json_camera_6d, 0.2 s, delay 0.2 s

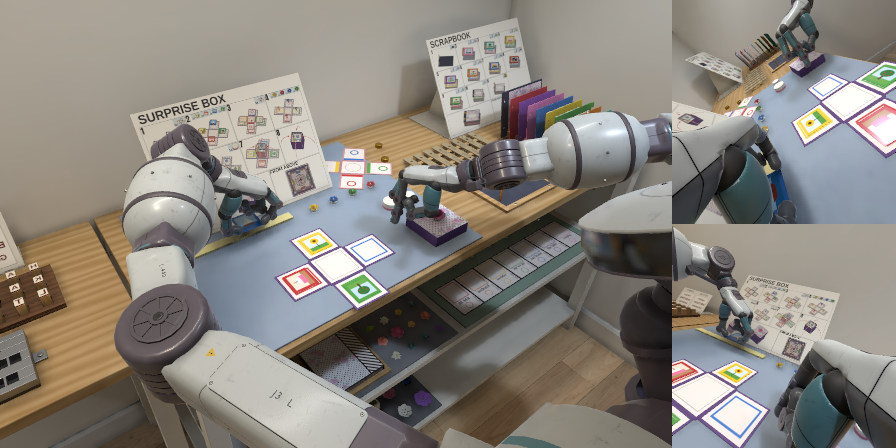R 138 -15 1110, -44 76 48, -70 -62 35, 0, tips 29 54 100, 26 59 153, 8 54 93. L -189 9 1121, 0 79 61, -82 34 -45, 28, tips 24 -24 135, 25 -90 135, 9 -55 84. Base. Camera 1548, 0 -79 -61
{"right": {"position": [0.138, -0.015, 1.110], "rotation": [-0.563, 0.183, -0.806, -0.701, -0.622, 0.348], "gripper": 0.000, "thumb": [0.029, 0.054, 0.100], "index": [0.026, 0.059, 0.153], "middle": [0.008, 0.054, 0.093]}, "left": {"position": [-0.189, 0.009, 1.121], "rotation": [0.570, 0.501, -0.651, -0.822, 0.344, -0.454], "gripper": 0.028, "thumb": [0.024, -0.024, 0.135], "index": [0.025, -0.090, 0.135], "middle": [0.009, -0.055, 0.084]}, "base": [0.000, 0.000, 0.000]}

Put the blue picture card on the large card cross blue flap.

{"right": {"position": [0.138, -0.016, 1.110], "rotation": [-0.562, 0.183, -0.806, -0.701, -0.623, 0.348], "gripper": 0.000, "thumb": [0.030, 0.055, 0.100], "index": [0.026, 0.060, 0.154], "middle": [0.009, 0.054, 0.093]}, "left": {"position": [-0.103, 0.007, 1.095], "rotation": [0.056, 0.576, -0.815, -0.998, 0.039, -0.041], "gripper": 0.013, "thumb": [0.024, -0.027, 0.133], "index": [0.026, -0.087, 0.134], "middle": [0.009, -0.055, 0.084]}, "base": [0.000, 0.000, 0.001]}
